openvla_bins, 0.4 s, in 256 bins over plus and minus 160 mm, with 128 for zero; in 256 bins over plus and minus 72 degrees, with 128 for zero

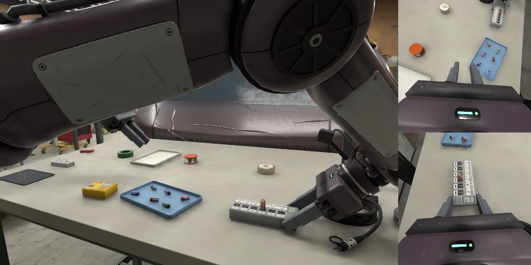R 181 162 488, -66 62 43, 41 -19 89, 55. L -163 25 717, 72 70 -2, -21 19 -96, 26. Camera 275, -3 -98 -19

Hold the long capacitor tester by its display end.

128 118 127 128 128 128 103 128 128 128 128 128 128 61
